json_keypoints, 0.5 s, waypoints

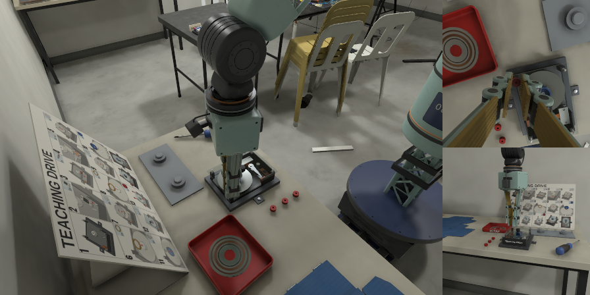R 950 -135 856, 0 0 -100, -37 -93 0, 15. Base. Camera 1180 197 1360, -39 -62 -68, -84 55 -3
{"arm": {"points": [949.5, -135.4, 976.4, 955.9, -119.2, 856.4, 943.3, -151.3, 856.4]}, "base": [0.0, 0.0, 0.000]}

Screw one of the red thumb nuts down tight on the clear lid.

{"arm": {"points": [949.4, -135.3, 974.4, 962.5, -130.1, 854.4, 936.6, -140.3, 854.4]}, "base": [-0.1, 0.1, 0.000]}
